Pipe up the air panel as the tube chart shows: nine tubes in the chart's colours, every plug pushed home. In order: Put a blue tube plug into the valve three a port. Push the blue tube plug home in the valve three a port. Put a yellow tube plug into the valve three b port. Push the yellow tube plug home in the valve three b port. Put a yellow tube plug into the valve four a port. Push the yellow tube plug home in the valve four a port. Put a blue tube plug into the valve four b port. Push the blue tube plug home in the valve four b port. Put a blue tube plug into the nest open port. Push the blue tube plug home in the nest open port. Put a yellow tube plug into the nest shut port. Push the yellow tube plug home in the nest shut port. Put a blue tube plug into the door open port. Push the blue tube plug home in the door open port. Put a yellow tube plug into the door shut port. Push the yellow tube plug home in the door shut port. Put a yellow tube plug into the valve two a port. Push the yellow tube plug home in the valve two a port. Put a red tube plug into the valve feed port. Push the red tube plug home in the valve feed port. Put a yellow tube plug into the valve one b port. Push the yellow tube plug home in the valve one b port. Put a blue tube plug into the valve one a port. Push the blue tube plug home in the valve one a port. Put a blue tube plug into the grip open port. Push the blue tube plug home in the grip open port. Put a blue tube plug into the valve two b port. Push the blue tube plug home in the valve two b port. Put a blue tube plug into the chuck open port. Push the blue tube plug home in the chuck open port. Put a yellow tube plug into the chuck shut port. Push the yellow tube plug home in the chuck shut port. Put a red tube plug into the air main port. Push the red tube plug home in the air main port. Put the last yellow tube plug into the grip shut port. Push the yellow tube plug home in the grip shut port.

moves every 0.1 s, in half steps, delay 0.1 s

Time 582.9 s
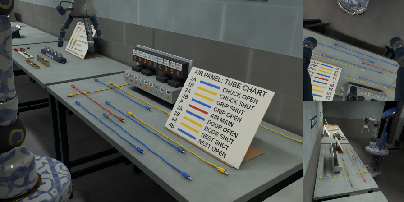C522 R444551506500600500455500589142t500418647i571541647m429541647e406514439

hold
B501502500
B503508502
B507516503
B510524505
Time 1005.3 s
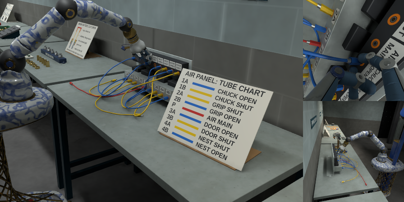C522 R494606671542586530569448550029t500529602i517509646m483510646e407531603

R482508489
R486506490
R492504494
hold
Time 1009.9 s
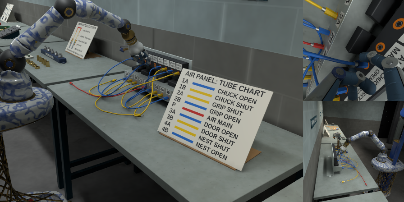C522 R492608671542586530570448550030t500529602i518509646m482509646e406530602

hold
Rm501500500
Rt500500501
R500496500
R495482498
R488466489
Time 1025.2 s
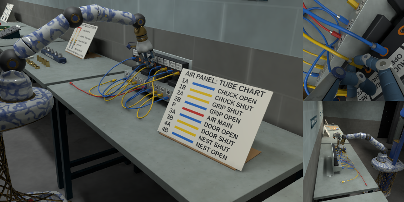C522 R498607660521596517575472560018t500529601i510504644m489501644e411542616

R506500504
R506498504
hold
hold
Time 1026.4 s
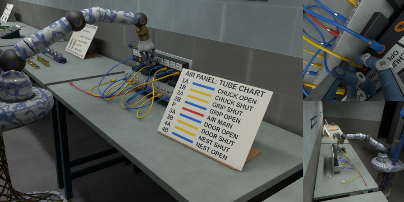C522 R500606661521596517575473560018t500529601i510503644m489501643e413545617

R506498504
R506498506
R508500506
R509500507
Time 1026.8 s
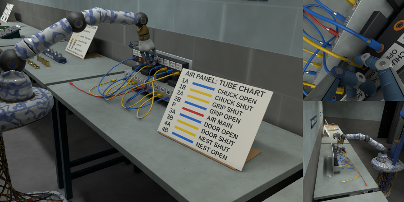C522 R501606662521596517575473560017t500528601i510502643m489500643e414548617

R508500506501500497500
R503500501507502489500
R497500497511504483500
R495498498511504488500
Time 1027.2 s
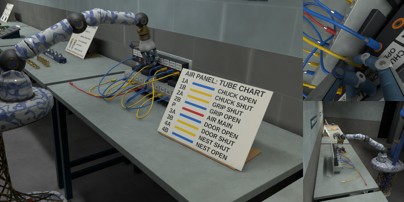C522 R502606662525595520574468559017t500529601i511501643m489499643e411542615

hold
hold
hold
hold
hold
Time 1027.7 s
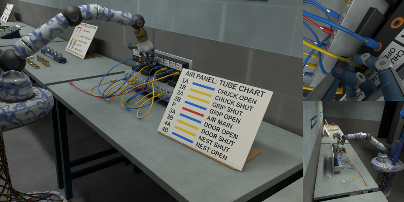C522 R502606662529593522574464557018t500529601i511502643m489500643e410540615

Rt500500501i509505499m491505499
Rt500499500
Rt500500499i509505499m491505499
Ri509506501m491507501
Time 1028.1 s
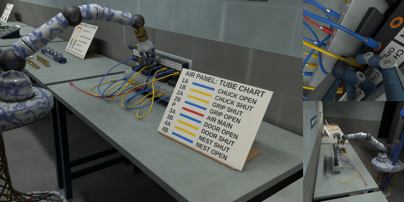C522 R502606662529593523574463556027t500528601i517506642m482504642e410540615

Ri502504503m498505503
Rt500500501i498502504m502503504
Ri496500503m505501503
Rm504500502
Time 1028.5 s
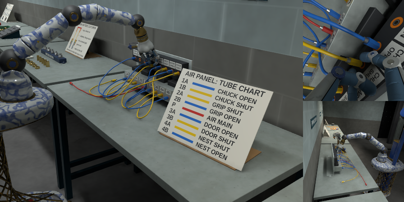C522 R502606662529593523574463556031t500528602i519510646m481509645e410540614

Rt500500501i498500501
hold
hold
R491504493507502489500i499500500
R483506487512504481500
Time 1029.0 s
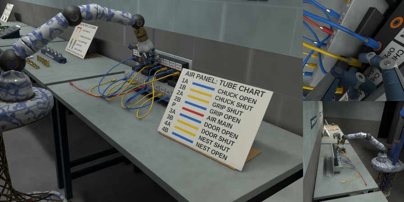C522 R502606662529593523574463556029t500528602i517510647m483509646e409537614

R477504483514504480500
R481504488512504485500
R489504493
hold
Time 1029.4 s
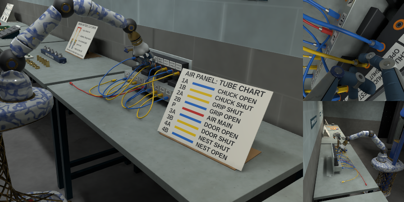C522 R498607660541586530570450551029t500528603i517510647m483509646e403529609

R500500500500500500500
hold
hold
Ri492495500m509496500
Ri485491493m515492494
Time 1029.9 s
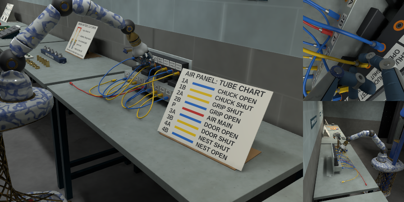C522 R498607660542586530570449550028t500528602i516510647m483509646e402528609

Ri484491492m516491493
Ri482491488m519491488
Ri481493488m519493488
Ri481494488
